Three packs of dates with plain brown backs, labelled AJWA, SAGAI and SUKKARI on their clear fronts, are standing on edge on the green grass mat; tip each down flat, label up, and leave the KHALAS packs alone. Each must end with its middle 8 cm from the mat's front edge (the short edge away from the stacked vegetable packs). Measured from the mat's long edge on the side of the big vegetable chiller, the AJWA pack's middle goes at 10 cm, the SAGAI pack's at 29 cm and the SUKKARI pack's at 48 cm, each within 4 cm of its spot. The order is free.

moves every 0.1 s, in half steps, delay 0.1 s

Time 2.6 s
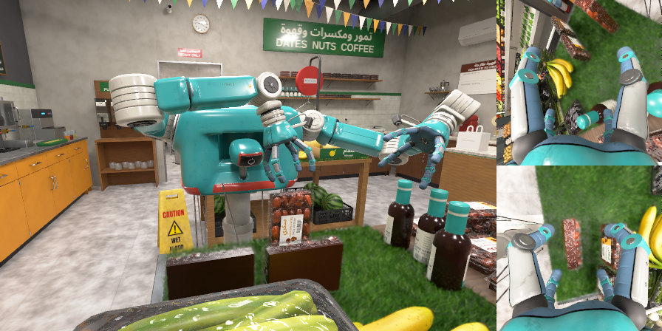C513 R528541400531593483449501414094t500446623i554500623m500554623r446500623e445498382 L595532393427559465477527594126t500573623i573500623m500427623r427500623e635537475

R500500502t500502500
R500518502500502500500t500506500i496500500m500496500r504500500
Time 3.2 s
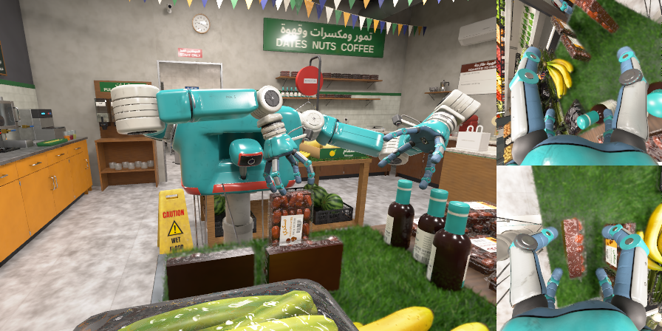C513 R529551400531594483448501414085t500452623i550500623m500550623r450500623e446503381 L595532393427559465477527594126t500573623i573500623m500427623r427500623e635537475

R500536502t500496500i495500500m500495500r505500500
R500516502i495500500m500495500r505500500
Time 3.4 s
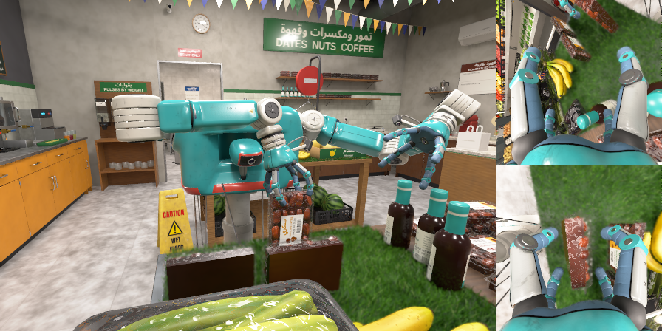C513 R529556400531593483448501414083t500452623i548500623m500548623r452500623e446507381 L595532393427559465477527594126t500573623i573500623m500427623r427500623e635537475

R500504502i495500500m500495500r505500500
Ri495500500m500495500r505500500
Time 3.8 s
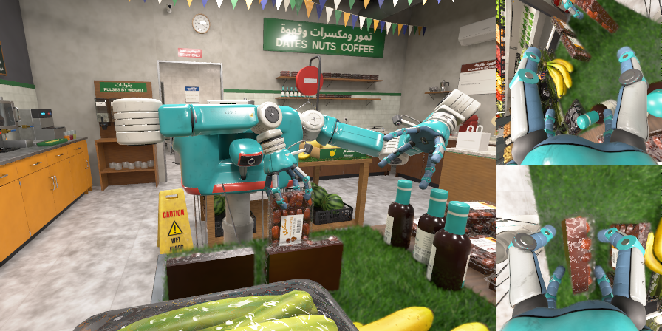C513 R529558400531593482448501414081t500448623i543500623m500543623r457500623e446508380 L595532393427559465477527594126t500573623i573500623m500427623r427500623e635537475

Ri495500500m500495500r505500500
Ri495500500m500495500r505500500
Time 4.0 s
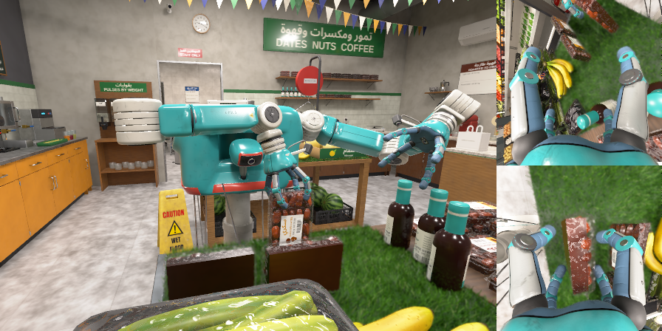C513 R529558400531593483448501414079t500448623i540500623m500540623r460500623e446508380 L595532393427559465477527594126t500573623i573500623m500427623r427500623e635537475

Ri495500500m500495500r505500500
Ri495500500m500495500r505500500
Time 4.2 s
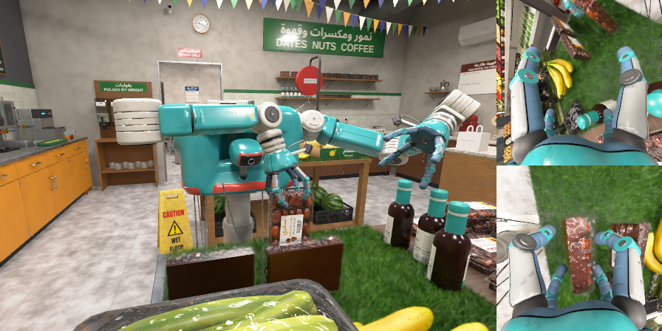C513 R529558400531593483448501414076t500448623i537500623m500537623r463500623e446508380 L595532393427559465477527594126t500573623i573500623m500427623r427500623e635537475

Ri494500500m500494500r506500500
Ri494500500m500494500r506500500
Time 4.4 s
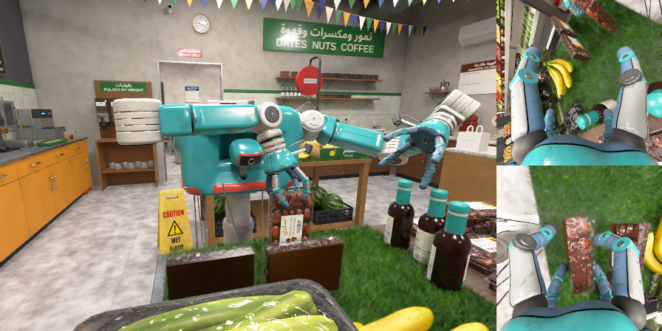C513 R529558400531593483448501414074t500448623i535500623m500535623r465500623e446508380 L595532393427559465477527594126t500573623i573500623m500427623r427500623e635537475

Rt500502500i499500500m500499500r501500500
Rt500506500i494500498m500493498r507500498
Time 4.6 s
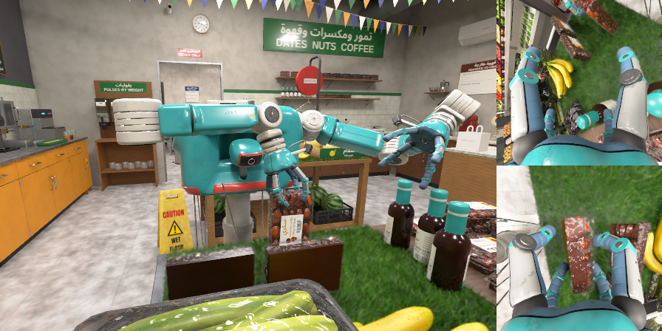C513 R529558400531593482448501414072t500448623i533500624m500533624r467500624e446508380 L595532393427559465477527594126t500573623i573500623m500427623r427500623e635537475

Rt500512499i486500495m500486495r515500495
Rt500517498i479500492m500478492r522500492
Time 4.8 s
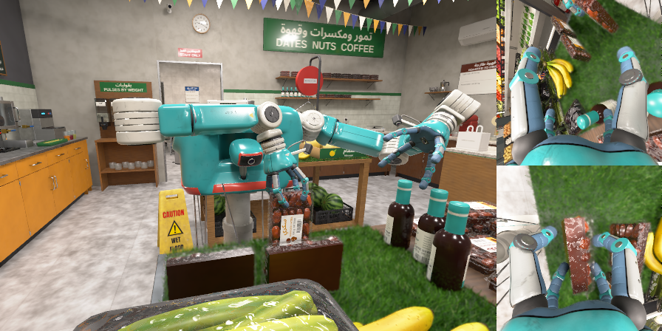C513 R529558400531593483448501414068t500452623i532500623m500532623r467500623e446508380 L595532393427559465477527594126t500573623i573500623m500427623r427500623e635537475

Rt500514498i480500492m500479492r522500491
Rt500508499i484500494
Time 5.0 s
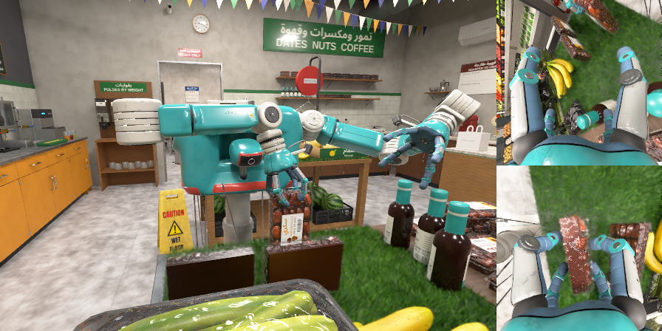C513 R529558400531594483448501414054t500461622i525500621m500528622r468500623e446508380 L595532393427559465477527594126t500573623i573500623m500427623r427500623e635537475

Ri487500495r523500491
R502494502
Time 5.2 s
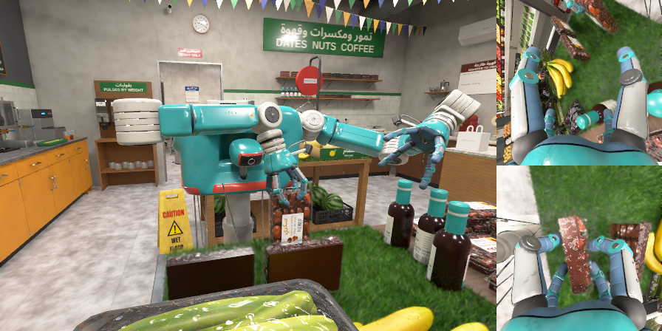C513 R529558400531594483448501414053t500461622i524500621m500528622r468500623e446508380 L595532393427559465477527594126t500573623i573500623m500427623r427500623e635537475

R512484505496496498500
R525472511493490493500i488500496
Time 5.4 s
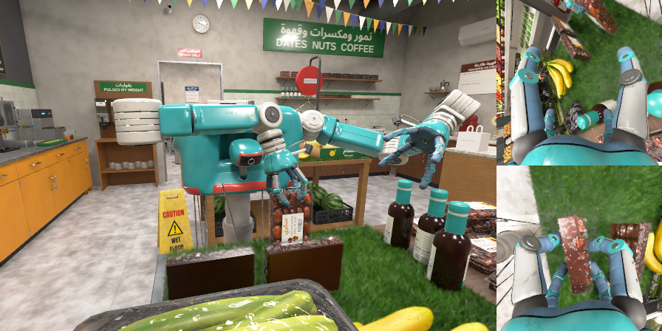C513 R529558400531594483449501414053t500461623i524500621m500527622r468500623e446508380 L595532393427559465477527594126t500573623i573500623m500427623r427500623e635537475

R537466514487484489500
R544466519483478488500
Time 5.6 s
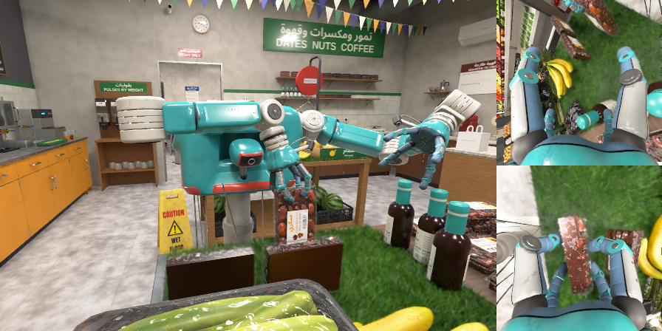C513 R533555401535592481453500412053t500461623i524500621m500527622r468500623e447507381 L595532393427559465477527594126t500573623i573500623m500427623r427500623e635537475

R550474519479474486500i488500495m499484494e531486511
R556486520478474484500m499484494e531492511
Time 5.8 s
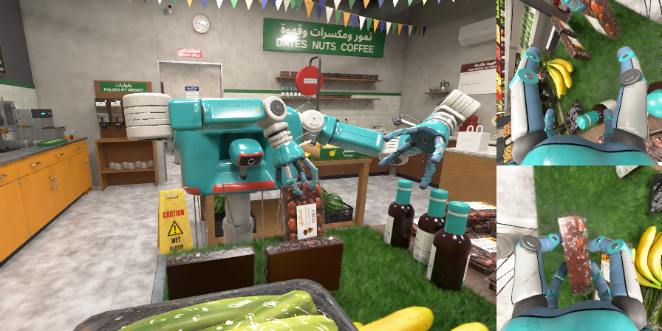C513 R538552403540589479461496408053t500462623i524500621m500527622r468500623e450506382 L595532393427559465477527594126t500573623i573500623m500427623r427500623e635537475

R558498520477474486500m499484494e537500514
R560504522477474486500m499484494e537506514
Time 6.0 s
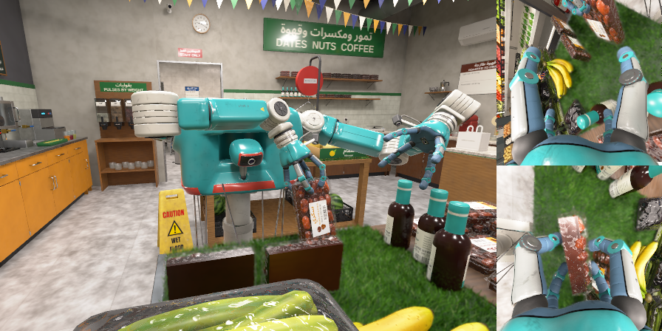C513 R546552405549584475472489405053t500462623i524500621m500527622r468500623e456505384 L595532393427559465477527594126t500573623i573500623m500427623r427500623e635537475

R560512522475474485500m499484494
R558518520473476485500m499484494
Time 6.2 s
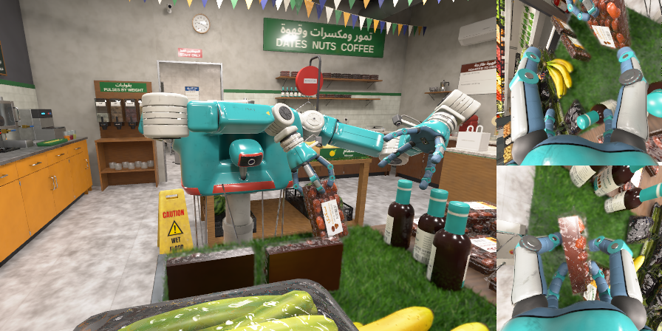C513 R551553407554580474478483404053t500462623i524500621m500528622r468500623e458506385 L595532393427559465477527594126t500573623i573500623m500427623r427500623e635537475

R552528519473478487500m499483494
R549532517475480487500m499483494
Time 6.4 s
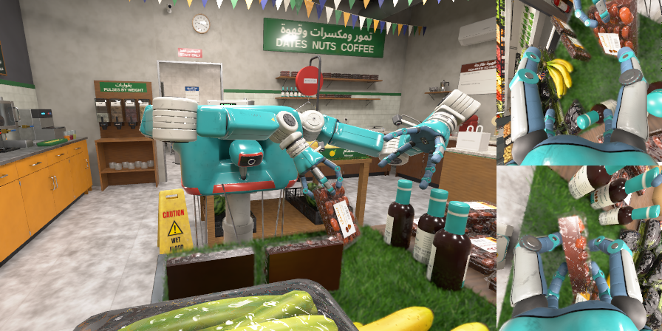C513 R558556409560574471486475404053t500462623i524500621m500528622r468500623e462508387 L595532393427559465477527594126t500573623i573500623m500427623r427500623e635537475

R539534516481486490500m499483494
R529530511487492493500m499483493r522500492
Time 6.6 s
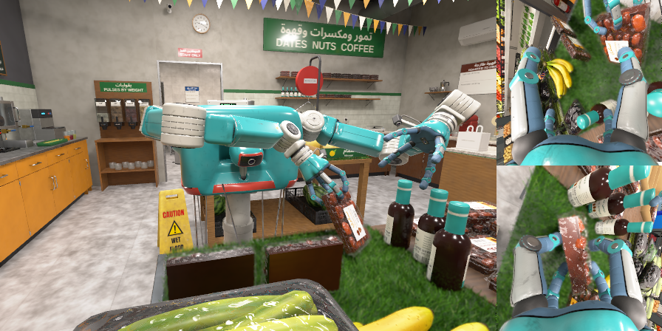C513 R563560410565569470492467406053t500462623i524500621m500528622r468500623e466511388 L595532393427559465477527594126t500573623i573500623m500427623r427500623e635537475

R515516508492496497500m498483493
Rm498484493
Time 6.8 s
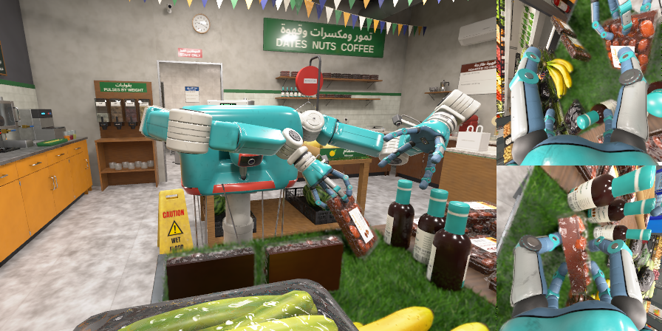C513 R566563411568567469493464407052t500462623i523500621m500527622r468500623e469514390 L595532393427559465477527594126t500573623i573500623m500427623r427500623e635537475

R500500502i489500496m498485494
Rm498485494
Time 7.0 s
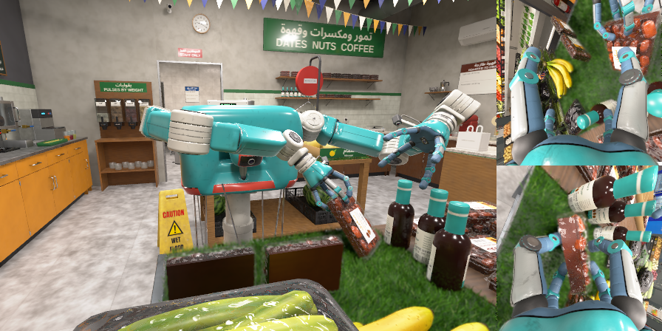C513 R566564411568567469494463407052t500462623i523500620m500527621r468500623e469514390 L595532393427559465477527594126t500573623i573500623m500427623r427500623e635537475

Rt500498500i504500499m500503500r501500500
Rt500496500i507500501m500508502r499500500
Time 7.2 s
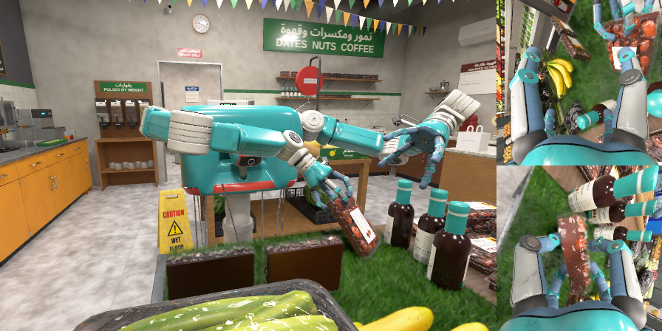C513 R566564411568567469494463407052t500462623i523500620m500527621r468500623e469515390 L595532393427559465477527594126t500573623i573500623m500427623r427500623e635537475

Rt500495500i508500502m500509502r501500500
Rt500496500i508500502m500509502r503500499
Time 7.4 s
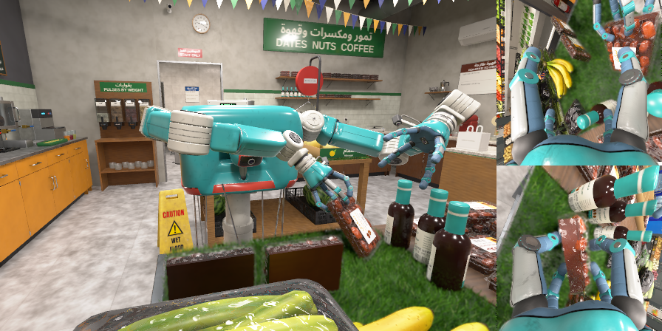C513 R566564411568567469494463407059t500459623i527500621m500531622r466500624e469515390 L595532393427559465477527594126t500573623i573500623m500427623r427500623e635537475

Rt500499500i509500502m500509501r506500498
Rt500502500i509500501m500509501r507500498
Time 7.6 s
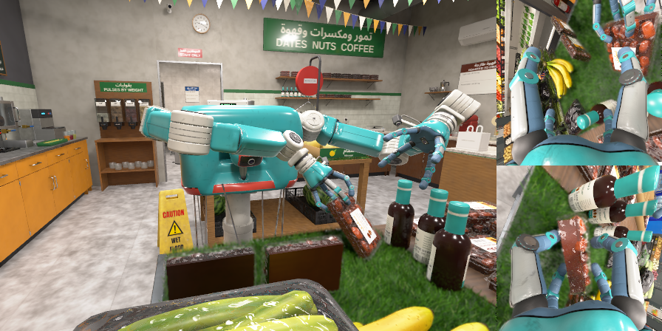C513 R566564411567567469494463407066t500457623i532500622m500536624r466500624e469515390 L595532393427559465477527594126t500573623i573500623m500427623r427500623e635537475

Rt500503500i509500501m500509500r509500498
Ri509500501m500509500
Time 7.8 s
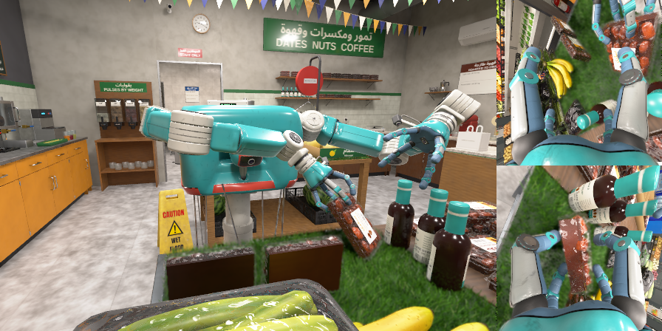C513 R566564411567567469494463407070t500458623i537500623m500541624r468500623e470515390 L595532393427559465477527594126t500573623i573500623m500427623r427500623e635537475

Ri509500501m500509500
Ri509500500m500509500r504500499
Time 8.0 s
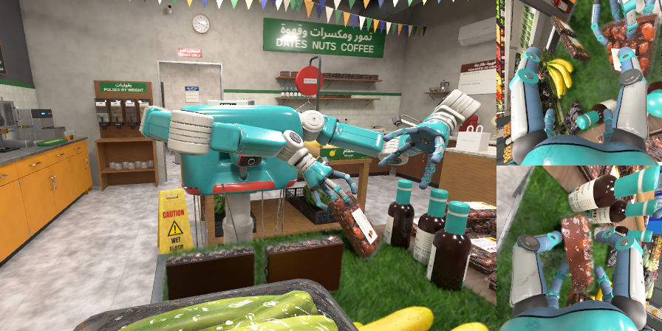C513 R566564411567567469494463407075t500459623i543500624m500548624r471500623e470515391 L595532393427559465477527594126t500573623i573500623m500427623r427500623e635537475

Ri509500500m500509499r502500500
Ri509500500m500509499r499500500
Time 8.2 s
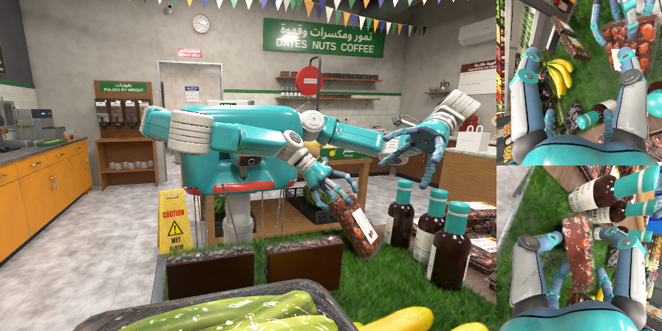C513 R566564411567567469494463407079t500459623i547500624m500551624r471500623e470515391 L595532393427559465477527594126t500573623i573500623m500427623r427500623e635537475

Ri509500499m500509498r497500500
Ri509500499m500509498r496500500
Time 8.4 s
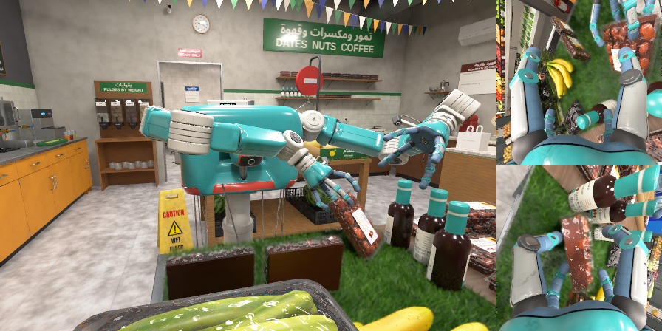C513 R566564411567567469494463407084t500459623i552500624m500556624r469500623e470515391 L595532393427559465477527594126t500573623i573500623m500427623r427500623e635537475

Ri509500499m500509498r497500500
R495502506500498500500t500501500i509500498m500509498r499500500e500496500
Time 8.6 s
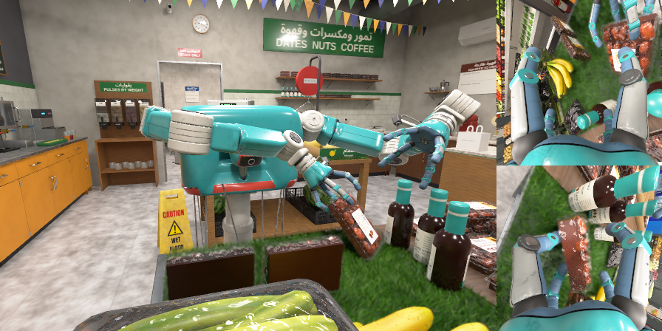C513 R566564411567567469494463407089t500459623i557500623m500561622r466500623e470515391 L595532393427559465477527594126t500573623i573500623m500427623r427500623e635537475

R489508511498496502500i509500498m500509498r502500500
R482518520496494504500t500502500i509500498m500508498r505500500
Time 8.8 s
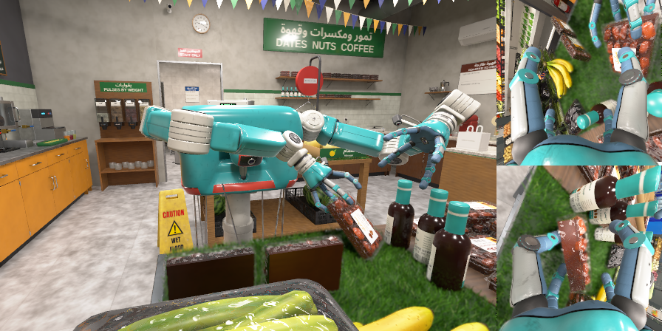C513 R565565412568567469495463407094t500459623i562500622m500566621r465500623e469514390 L595532393427559465477527594126t500573623i573500623m500427623r427500623e635537475

R475532528493494505500t500503500i509500498m500507498r507500500
R474544534491494505500t500504500i509500497m500506498r508500499
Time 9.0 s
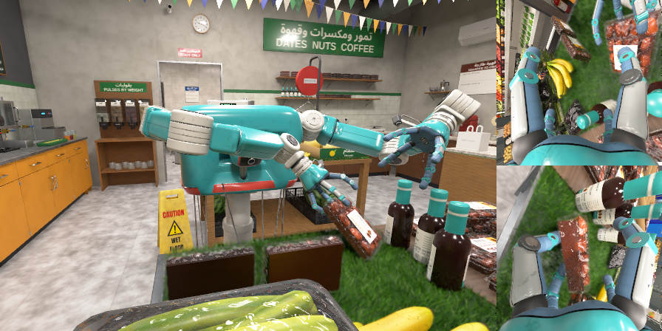C513 R563567414567568469497461408098t500460623i567500621m500571620r466500624e469515390 L595532393427559465477527594126t500573623i573500623m500427623r427500623e635537475

R474552534491492507500t500503499i509500497m500505498r508500498e509518507
R481552528493492513500i509500496m500504498
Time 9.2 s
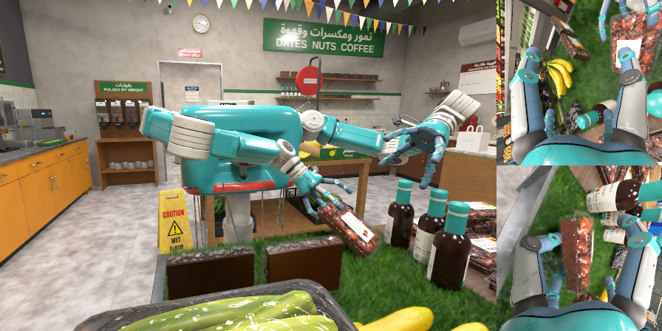C513 R560573418566568469500458409099t500462623i572500620m500575619r468500624e470517391 L595532393427559465477527594126t500573623i573500623m500427623r427500623e635537475

R488552519496494518500t500498500i507500497m500504499r504500498
R495546514498496516500i506500497r502500498
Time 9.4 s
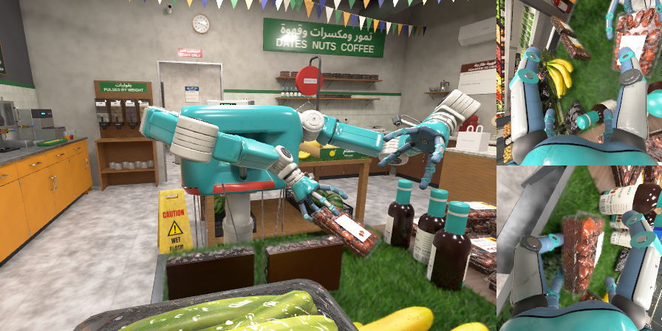C513 R559579420564571469505456410100t500463622i577500618m500577618r470500623e471519392 L595532393427559465477527594126t500573623i573500623m500427623r427500623e635537475

R497536508499498512500r500500499
R495520510503498514500i503500499m500502499r497500500
